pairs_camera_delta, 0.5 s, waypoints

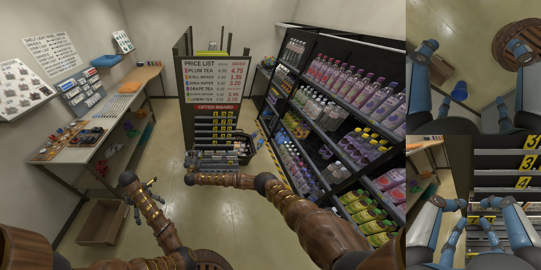R -72 158 1072, 0 -37 93, 70 66 26, 52, tips 0 -36 179, 35 0 179, 0 36 179, -36 0 179. L -356 416 835, 0 73 68, 100 0 0, 195, tips 0 110 179, 110 0 179, 0 -110 179, -110 0 179. Base. Head 0 43. Camera 973, 0 -73 -68

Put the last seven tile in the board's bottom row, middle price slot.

R: position x=-1 y=+3 z=+3 rotation rx=-0.3 ry=-0.1 rz=+0.0 grip=+1 thumb thumb_x=+0 thumb_y=+0 thumb_z=+0 index index_x=+0 index_y=+0 index_z=+0 middle middle_x=-1 middle_y=+1 middle_z=+0 ring ring_x=+0 ring_y=+0 ring_z=+0 | L: position x=+0 y=+0 z=+0 rotation rx=+0.1 ry=+0.0 rz=+0.0 | base forward=+0 left=+0 turn_left=+0.0 | head pan=-0.1 tilt=+0.0
